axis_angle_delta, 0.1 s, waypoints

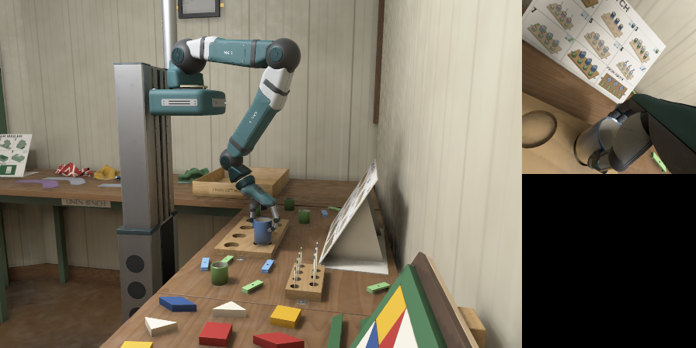R 317 -93 78, 0 0 -100, 92 -39 0, 50, tips 15 8 124, 21 73 125, 4 72 125. Base. Camera 444 -1296 456, -11 98 -17, 99 11 0

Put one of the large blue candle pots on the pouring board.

position: 0.0 0.0 -1.4; rotation: -0.44 0.22 0.87 0.1; gripper: 3.5; thumb: 0.2 3.0 -0.5; index: -0.1 -1.9 -0.5; middle: 0.0 -1.1 -0.4
base: 0.1 0.0 0.0
